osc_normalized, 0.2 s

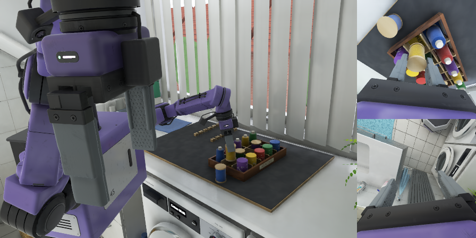R 403 -410 494, 0 0 -100, 0 100 0, 94. L 377 425 123, 17 4 -99, -24 97 0, 42. Base. Camera 546 -631 622, -32 89 -33, 95 31 -7

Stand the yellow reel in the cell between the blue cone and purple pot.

[0.000, 0.000, 0.000, 0.000, 0.000, 0.000, -1.00, -0.004, -0.002, -0.127, 0.000, 0.000, 0.000, 0.32, 0.000, 0.000, 0.000]
